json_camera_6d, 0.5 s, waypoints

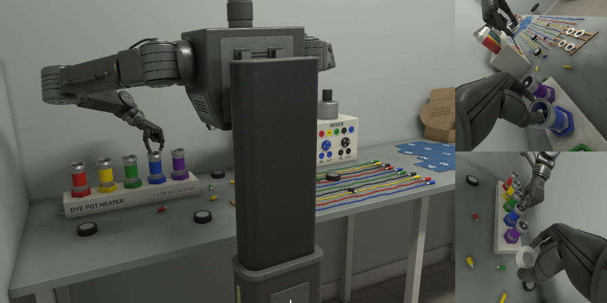R -39 -88 1365, 4 96 27, -97 -3 25, 26, tips 12 13 104, 13 66 105, 5 37 53, -9 36 47, -18 35 43. L -262 -10 1362, 6 96 28, -91 16 -37, 15, tips 13 -19 105, 12 -57 106, 5 -38 53, -9 -36 47, -18 -35 43. Base. Camera 528, -4 -96 -27
{"right": {"position": [-0.039, -0.088, 1.365], "rotation": [-0.252, 0.268, -0.930, -0.967, -0.032, 0.253], "gripper": 0.026, "thumb": [0.012, 0.013, 0.104], "index": [0.013, 0.066, 0.105], "middle": [0.005, 0.037, 0.053], "ring": [-0.009, 0.036, 0.047], "little": [-0.018, 0.035, 0.043]}, "left": {"position": [-0.262, -0.010, 1.362], "rotation": [0.402, 0.233, -0.886, -0.914, 0.160, -0.373], "gripper": 0.015, "thumb": [0.013, -0.019, 0.105], "index": [0.012, -0.057, 0.106], "middle": [0.005, -0.038, 0.053], "ring": [-0.009, -0.036, 0.047], "little": [-0.018, -0.035, 0.043]}, "base": [0.000, 0.000, 0.000]}

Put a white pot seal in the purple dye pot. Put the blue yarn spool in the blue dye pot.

{"right": {"position": [-0.039, -0.088, 1.364], "rotation": [-0.252, 0.268, -0.930, -0.967, -0.032, 0.253], "gripper": 0.011, "thumb": [0.014, 0.024, 0.102], "index": [0.014, 0.053, 0.103], "middle": [0.005, 0.037, 0.054], "ring": [-0.009, 0.036, 0.047], "little": [-0.018, 0.035, 0.043]}, "left": {"position": [-0.171, -0.004, 1.334], "rotation": [0.688, 0.167, -0.706, -0.724, 0.221, -0.653], "gripper": 0.009, "thumb": [0.012, -0.024, 0.105], "index": [0.012, -0.054, 0.105], "middle": [0.005, -0.037, 0.058], "ring": [-0.008, -0.034, 0.054], "little": [-0.018, -0.033, 0.048]}, "base": [0.000, 0.000, 0.000]}
